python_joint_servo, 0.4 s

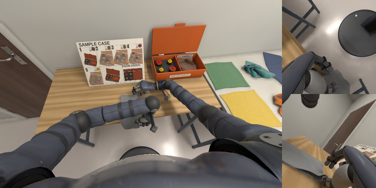R joints 31 21 -43 54 126 -66 -107, 520 -34 887, 4 70 -72, 4 71 70, 27, tips 15 26 124, 23 68 125, 6 68 126, -10 40 66, -22 39 59. L joints 42 2 -84 92 41 -102 -8, 318 -24 879, 3 71 -71, 4 71 71, 27, tips 15 -26 124, 24 -68 125, 6 -68 125, -10 -40 66, -22 -39 60. Torso joints 829. Base. Head -8 58. Camera 118 -9 1526, 52 -7 -85, -14 -99 0
right.servo_j([0.550, 0.361, -0.753, 0.944, 2.207, -1.149, -1.871])
right.gripper.move(0.027)
right.move_thumb(0.015, 0.026, 0.124)
right.move_index(0.023, 0.068, 0.125)
right.move_middle(0.006, 0.068, 0.126)
right.move_ring(-0.010, 0.040, 0.066)
right.move_little(-0.022, 0.039, 0.059)
left.servo_j([0.733, 0.043, -1.470, 1.611, 0.719, -1.775, -0.131])
left.gripper.move(0.027)
left.move_thumb(0.015, -0.026, 0.124)
left.move_index(0.024, -0.068, 0.125)
left.move_middle(0.006, -0.068, 0.125)
left.move_ring(-0.010, -0.040, 0.066)
left.move_little(-0.022, -0.039, 0.060)
torso.move(0.829)
base.move(0.000, 0.000, 0.000)
head.move(-0.138, 1.013)

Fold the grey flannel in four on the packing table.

right.servo_j([0.548, 0.473, -0.775, 1.055, 2.225, -1.135, -1.805])
right.move_thumb(0.015, 0.026, 0.125)
right.move_index(0.024, 0.068, 0.125)
right.move_ring(-0.010, 0.041, 0.066)
right.move_little(-0.021, 0.039, 0.059)
left.servo_j([0.740, 0.007, -1.419, 1.611, 0.724, -1.749, -0.106])
left.move_index(0.023, -0.068, 0.125)
left.move_ring(-0.010, -0.041, 0.066)
left.move_little(-0.021, -0.039, 0.059)
